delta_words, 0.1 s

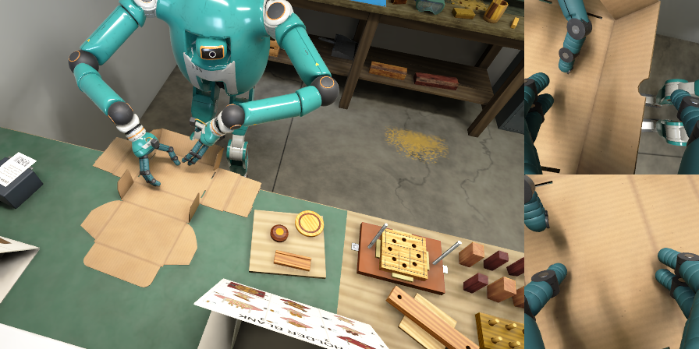R -260 932 695, 52 79 -33, -52 -2 -85, 90, tips 0 -54 146, 12 53 146, -12 53 147. L -176 893 788, -60 78 19, 15 -12 98, 120, tips 0 69 146, 12 -68 146, -12 -68 147. Base. Camera 962, 6 80 60, 100 -7 0

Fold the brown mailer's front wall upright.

R down 7 away 2 tipnear 1 close 1t500500500i500500500m500500500 L down 1 open 1t500500500i500500500m500500500 B500500500
